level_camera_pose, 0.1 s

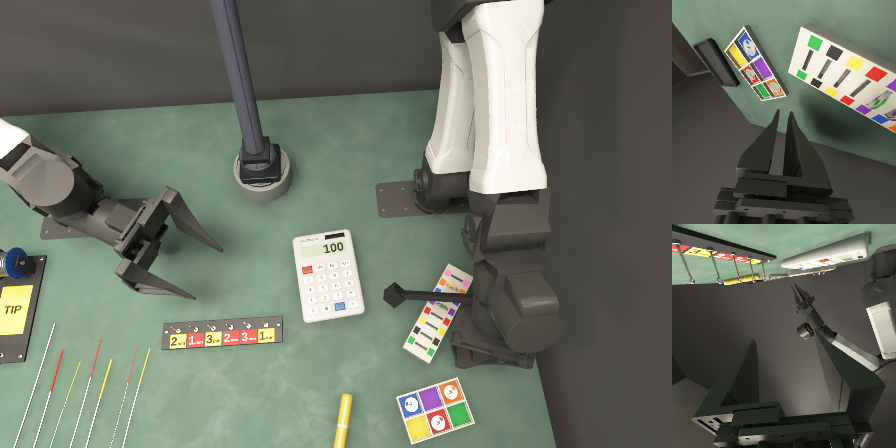R -203 589 174, 90 18 -39, 39 6 92, 75. L 167 647 59, 15 82 -55, 46 43 77, 13. Camera 701, -2 92 38, 100 2 0
R449647294590518461539506592075 L542662265515582445546543577013

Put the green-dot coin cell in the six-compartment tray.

L540660273523586454550530581013
